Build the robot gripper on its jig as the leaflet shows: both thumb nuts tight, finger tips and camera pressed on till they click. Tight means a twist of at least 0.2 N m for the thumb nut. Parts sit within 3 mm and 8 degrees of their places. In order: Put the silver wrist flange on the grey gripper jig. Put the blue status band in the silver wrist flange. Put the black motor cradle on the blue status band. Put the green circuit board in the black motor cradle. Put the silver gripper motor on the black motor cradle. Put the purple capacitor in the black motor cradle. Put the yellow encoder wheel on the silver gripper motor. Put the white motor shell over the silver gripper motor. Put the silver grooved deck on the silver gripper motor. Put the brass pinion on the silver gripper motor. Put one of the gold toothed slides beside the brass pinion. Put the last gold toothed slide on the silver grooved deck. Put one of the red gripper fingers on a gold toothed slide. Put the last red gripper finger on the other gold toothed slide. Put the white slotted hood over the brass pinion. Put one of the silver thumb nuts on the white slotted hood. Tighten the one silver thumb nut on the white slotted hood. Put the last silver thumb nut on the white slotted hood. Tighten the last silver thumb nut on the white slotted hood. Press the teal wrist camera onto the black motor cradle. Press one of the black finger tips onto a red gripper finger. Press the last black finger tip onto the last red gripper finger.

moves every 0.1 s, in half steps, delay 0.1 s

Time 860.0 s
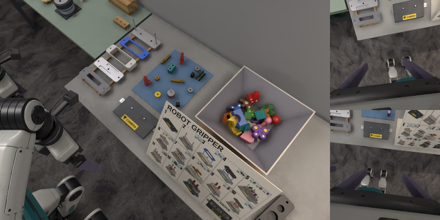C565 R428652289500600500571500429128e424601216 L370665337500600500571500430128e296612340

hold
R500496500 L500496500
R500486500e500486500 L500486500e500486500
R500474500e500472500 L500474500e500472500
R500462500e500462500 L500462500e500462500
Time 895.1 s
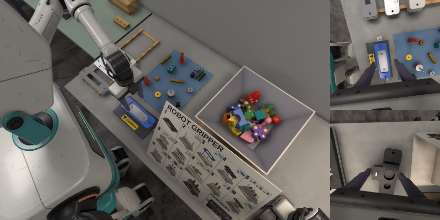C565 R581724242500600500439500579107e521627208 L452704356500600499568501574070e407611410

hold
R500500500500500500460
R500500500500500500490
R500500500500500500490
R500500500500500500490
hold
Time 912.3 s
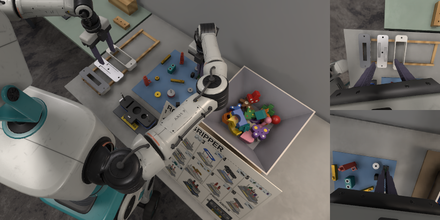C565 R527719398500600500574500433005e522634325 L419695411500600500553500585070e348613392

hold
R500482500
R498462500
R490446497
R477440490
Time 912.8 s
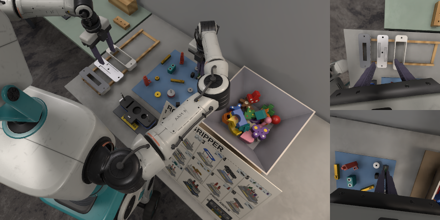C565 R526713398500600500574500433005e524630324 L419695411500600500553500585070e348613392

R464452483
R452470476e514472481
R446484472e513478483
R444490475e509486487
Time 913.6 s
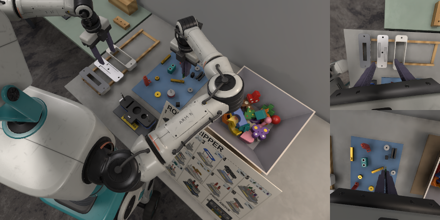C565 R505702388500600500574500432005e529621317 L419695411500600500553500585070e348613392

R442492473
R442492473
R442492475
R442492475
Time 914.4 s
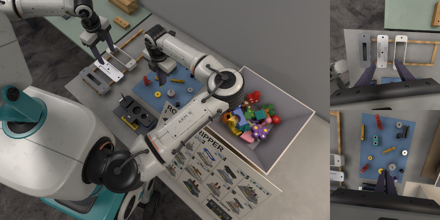C565 R481699376500600500573500432005e528618318 L419695411500600500553500585070e348613392

R444492473
R444490473
R442490475e480484520
R442492475
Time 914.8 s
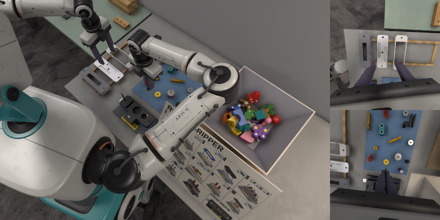C565 R467697369500600500573500432005e523615323 L419695411500600500553500585070e348613392

R444494473
R444492473
R442496473
R444504475
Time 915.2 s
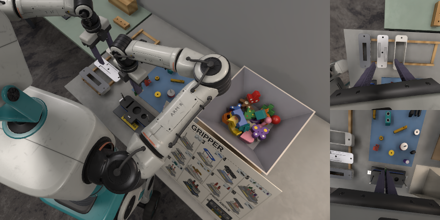C565 R454695363500600500573500432005e518614328 L419695411500600500553500585070e348613392

R454528480
R467546485
R481544492
R494532497
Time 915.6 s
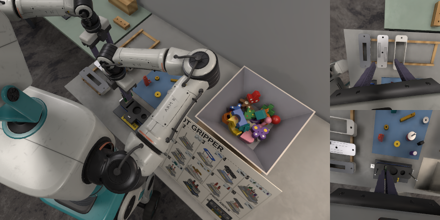C565 R445702359500600499574500432005e513617333 L419695411500600500553500585070e348613392

R500518500
R502508500
hold
R500500500
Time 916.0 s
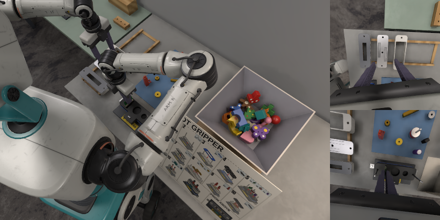C565 R445706358500600500574500432005e513619333 L419695411500600500553500585070e348613392

hold
R500502500
hold
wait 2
R500506500
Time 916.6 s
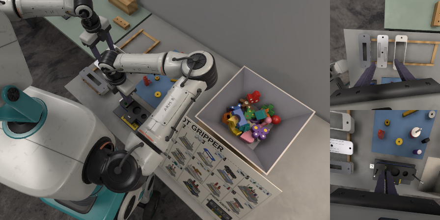C565 R445706358500600500574500432005e513619333 L419695411500600500553500585070e348613392

R500512498
R500514498
R500512498
R500510500
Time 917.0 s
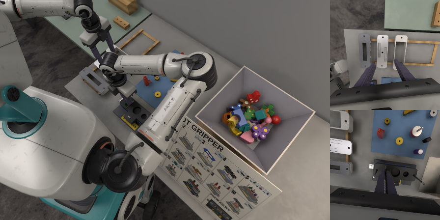C565 R445709358500600500574500432005e513621333 L419695411500600500553500585070e348613392

R500510500
R500512500
R500512500
R500510500
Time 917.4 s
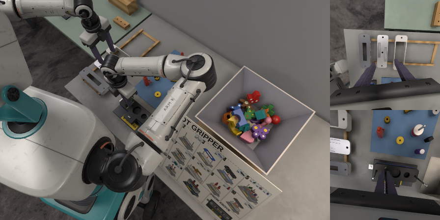C565 R445711358500600500574500432005e513622334 L419695411500600500553500585070e348613392

R500508500
hold
R500502500
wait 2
R500500500500502500513
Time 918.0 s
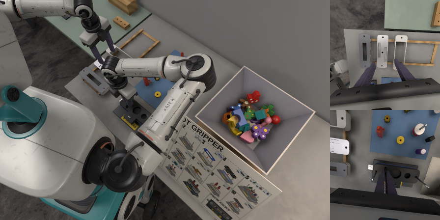C565 R445712358500600500574500432005e513623334 L419695411500600500553500585070e348613392

hold
hold
hold
hold
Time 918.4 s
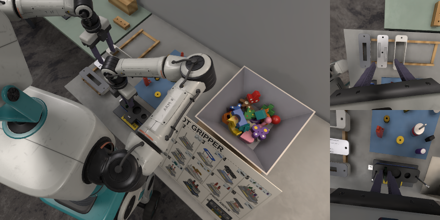C565 R445712358500600500573500432018e513623334 L419695411500600500553500585070e348613392

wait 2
R500484500
R500464500
R500440502e505462492
R506426505500500500536e505454488
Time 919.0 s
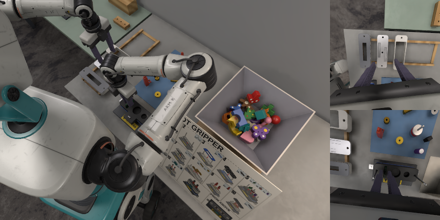C565 R445707358500600500573500432018e513618333 L419695411500600500553500585070e348613392

R530436524
R554460542
R574486546
R584506541
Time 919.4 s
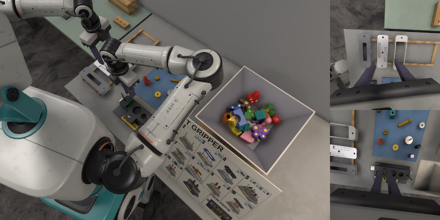C565 R453695365499600500573500432035e519614327 L419695411500600500553500585070e348613392

R591514531500502498500
R596516520
R597516512500502500500
R595516510500502500500e534506455
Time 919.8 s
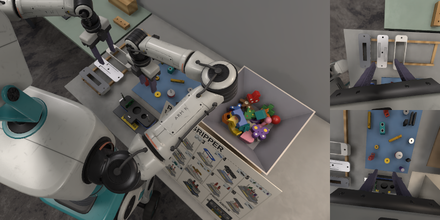C565 R473698371500600499572500431054e528618318 L419695411500600500553500585070e348613392

R583522509
R567528509
R539532505
R512528501
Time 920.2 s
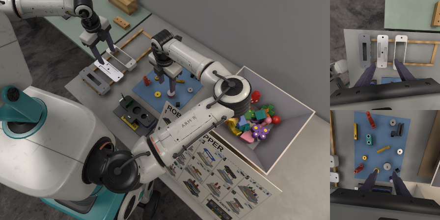C565 R489702373499600499572500430054e532619313 L419695411500600500553500585070e348613392

R500516500
R498506500
hold
hold
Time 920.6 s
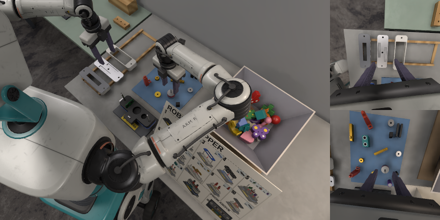C565 R491706373500600500572500430054e532621313 L419695411500600500553500585070e348613392

R500500500
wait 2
R502516502500502500500
R502534502
R500546500
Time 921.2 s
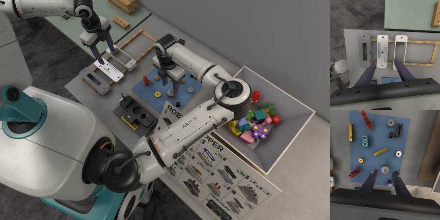C565 R491709373500600499571500430054e532623313 L419695411500600500553500585070e348613392

R502550500
R500544500
R500530500
R500514500502502500500
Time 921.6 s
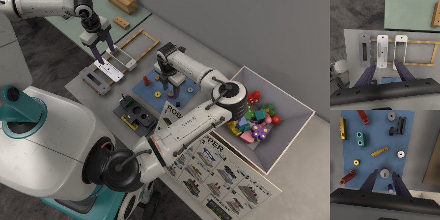C565 R491719373500600499571500430054e531628315 L419695411500600500553500585070e348613392

hold
hold
R500498500500500500460
R500498500500500500460
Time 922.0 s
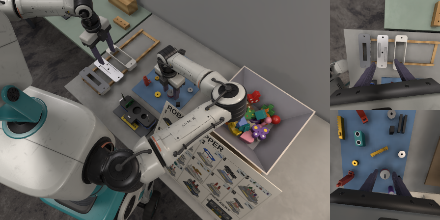C565 R491720373500600500571500429054e531628314 L419695411500600500553500585070e348613392

R500500500500500500460
hold
R500500500500500500465
hold
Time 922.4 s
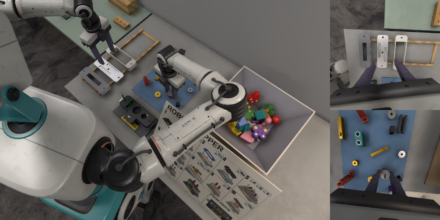C565 R491719373500600500571500429035e531628314 L419695411500600500553500585070e348613392

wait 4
R500484500
R496468498
R477462494
R459464489500498500500
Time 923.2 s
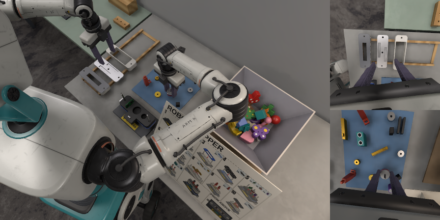C565 R489714373500600500571500429035e531625314 L419695411500600500553500585070e348613392

R449472484e489480515
R442480483e486482519
R442482481500498500500
R442482481
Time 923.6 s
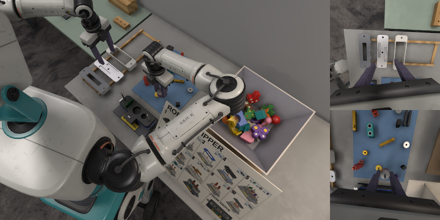C565 R478710369500600500571500430035e529622317 L419695411500600500553500585070e348613392

R442482483
R444484478498498500500
R448482474
R449482468500498502500
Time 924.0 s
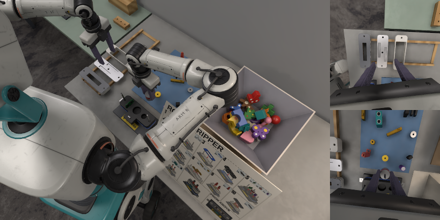C565 R465705363501600500572499431035e525620323 L419695411500600500553500585070e348613392

R455482462500498502500
R460484457
R464494455498498500500
R469506458e487498513
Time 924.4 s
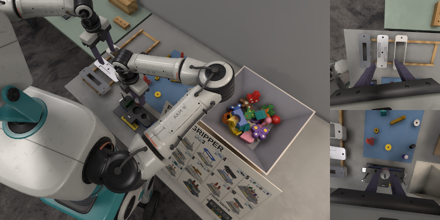C565 R456702355500600500573500432035e523618324 L419695411500600500553500585070e348613392

R480516476e491502511
R493522493e495508506
R500516498
R502506500
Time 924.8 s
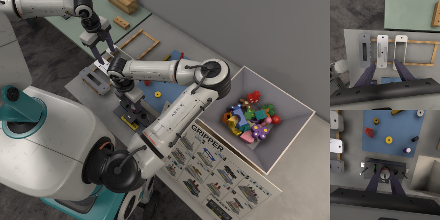C565 R453706351500600499574499432035e521619326 L419695411500600500553500585070e348613392

R500502500
hold
hold
R500500500
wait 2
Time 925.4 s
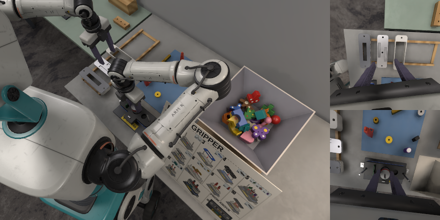C565 R453707351500600499574500432035e521620326 L419695411500600500553500585070e348613392

hold
R500506500
R500512500502500500500
R500514500
R500512500
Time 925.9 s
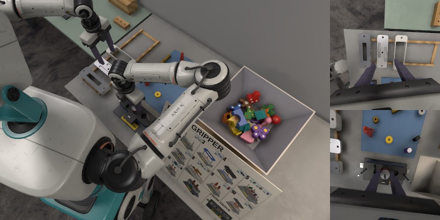C565 R453709351500600500574500432035e521621326 L419695411500600500553500585070e348613392

R500512500
R500512500
R500512500
R500510500
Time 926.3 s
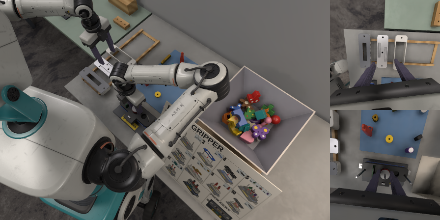C565 R453712351500600500574500432035e521623327 L419695411500600500553500585070e348613392

R500506500
hold
hold
R500502500500500500513
R500500500
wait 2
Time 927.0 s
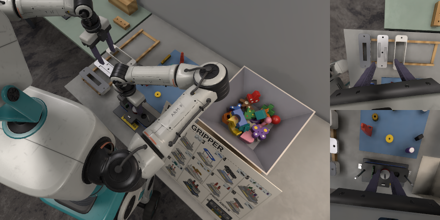C565 R453713351500600500574500432036e521623327 L419695411500600500553500585070e348613392

hold
hold
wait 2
R500484500
R500464500
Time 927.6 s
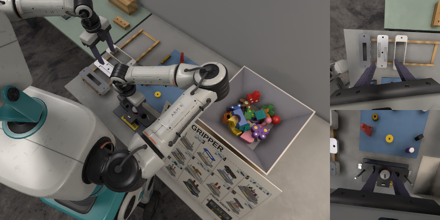C565 R453711351500600500574500432048e521622327 L419695411500600500553500585070e348613392

R500444500
R504434502500504500492
R520452502500524500500
R538480503498546500500
